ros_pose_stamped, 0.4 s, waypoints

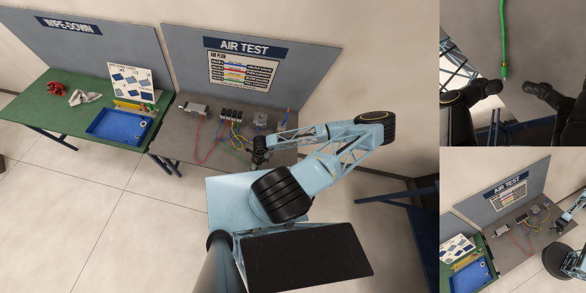R 337 -129 64, -10 -17 -98, 69 -72 6, 31, tips 0 -28 158, 30 125 157, 0 26 160, -30 125 157. Camera 2 194 1095, 45 -6 -89, -13 -99 0
pose: {position: {x: 0.3370, y: -0.1288, z: 0.0643}, orientation: {x: 0.925, y: 0.367, z: -0.075, w: 0.060}}
gripper: {position: 0.0310}
thumb: {thumb_x: 0.0000, thumb_y: -0.0283, thumb_z: 0.1579}
index: {index_x: 0.0303, index_y: 0.1247, index_z: 0.1569}
middle: {middle_x: 0.0000, middle_y: 0.0260, middle_z: 0.1598}
ring: {ring_x: -0.0303, ring_y: 0.1246, ring_z: 0.1570}

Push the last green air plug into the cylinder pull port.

pose: {position: {x: 0.3297, y: -0.1302, z: 0.0572}, orientation: {x: 0.928, y: 0.354, z: -0.088, w: 0.072}}
gripper: {position: 0.0308}
thumb: {thumb_x: 0.0000, thumb_y: -0.0282, thumb_z: 0.1580}
index: {index_x: 0.0303, index_y: 0.1244, index_z: 0.1577}
middle: {middle_x: 0.0000, middle_y: 0.0259, middle_z: 0.1599}
ring: {ring_x: -0.0303, ring_y: 0.1253, ring_z: 0.1562}
